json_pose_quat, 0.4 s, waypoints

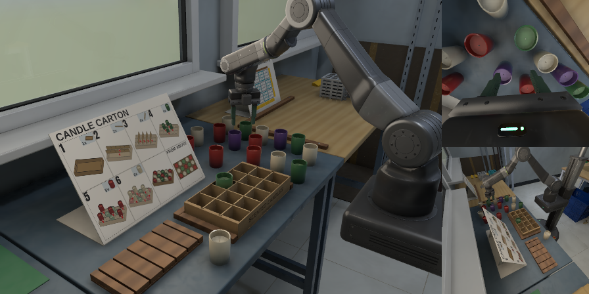R 674 -206 104, 0 1 -100, -69 -72 0, 64. Base. Camera -53 966 625, 53 -74 -41, -81 -58 1
{"arm": {"position": [0.674, -0.206, 0.104], "rotation": [0.002, -0.927, 0.374, 0.003], "gripper": 0.064}, "base": [0.000, 0.000, 0.000]}

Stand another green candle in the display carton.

{"arm": {"position": [0.704, -0.276, 0.101], "rotation": [0.001, -0.927, 0.374, 0.001]}}
